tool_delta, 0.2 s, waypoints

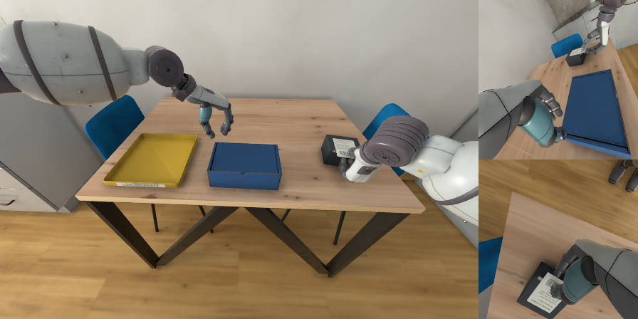R 393 404 462, 22 34 91, -9 94 -32, 17, tips 21 39 153, 30 76 155, 6 77 155. L -74 335 519, 1 100 2, -86 2 -52, 24, tips 21 -36 153, 30 -80 155, 6 -80 154. Base. Head 4 42. Camera 1244, 0 67 74, 100 0 0

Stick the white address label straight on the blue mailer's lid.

R500500500500500500490t500505500i500494500m500494500 L500500500500500500499t500500500i500500500m500500500 B500500500
